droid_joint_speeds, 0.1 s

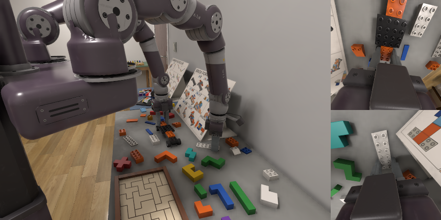R joints 4 77 17 67 1 19 -118, 492 -217 13, -1 0 -100, 92 39 -1, 31. L joints -17 65 26 69 0 19 -101, 468 65 47, 0 0 -100, -88 47 0, 31. Torso joints 846. Base. Camera -133 -529 447, 67 64 -37, 68 -73 -3

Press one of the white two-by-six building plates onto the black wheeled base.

[0.00, 0.01, -0.01, -0.02, 0.00, 0.02, 0.00, 1.00, -0.01, 0.08, 0.00, -0.05, 0.00, -0.03, 0.01, 1.00, -0.001, 0.000, 0.000, 0.00]
